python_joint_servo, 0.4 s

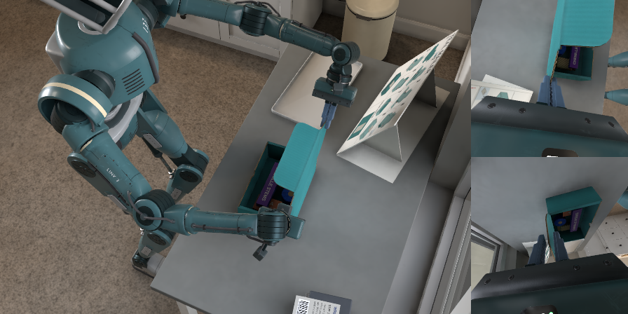R joints 61 25 -30 53 73 -99 -75, 601 -220 968, 1 54 -84, -100 3 1, 17. L joints 70 17 -51 45 86 -90 -74, 613 108 970, -5 -55 -84, -100 9 1, 2. Torso joints 427. Base. Camera 793 -904 2322, -24 51 -83, 94 35 -5
right.servo_j([1.062, 0.444, -0.526, 0.930, 1.275, -1.726, -1.303])
right.gripper.move(0.017)
left.servo_j([1.227, 0.296, -0.889, 0.793, 1.493, -1.563, -1.284])
left.gripper.move(0.002)
torso.move(0.427)
base.move(0.000, 0.000, 0.000)

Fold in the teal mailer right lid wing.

right.servo_j([1.049, 0.435, -0.529, 0.930, 1.268, -1.708, -1.302])
right.gripper.move(0.000)
left.servo_j([1.224, 0.294, -0.891, 0.790, 1.490, -1.558, -1.288])
left.gripper.move(0.000)
